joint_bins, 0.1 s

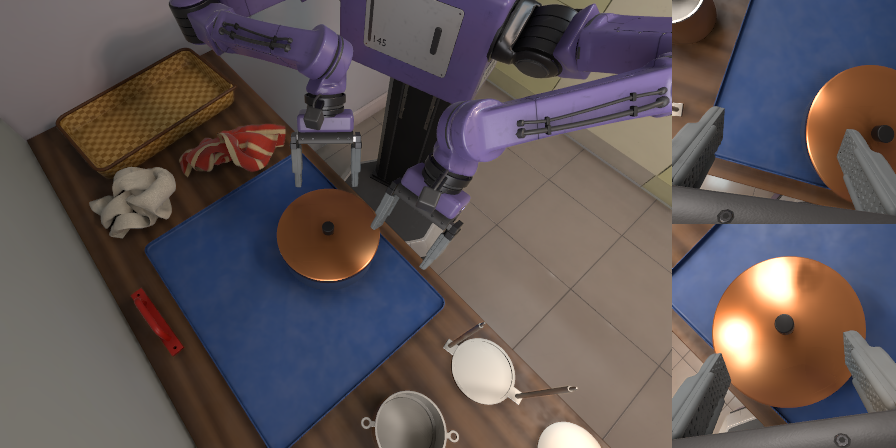R joints 84 30 103 120 33 98 25, 461 23 193, 46 30 -84, 55 -83 0, 94. L joints 149 54 38 126 74 62 38, 505 205 210, 49 -9 -86, -18 -98 0, 94. Torso joints 690. Base. Camera 788 258 774, -39 -26 -88, -55 84 0

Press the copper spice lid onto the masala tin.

128 128 128 128 128 128 128 255 128 128 128 128 128 128 128 255 128 128 128 128
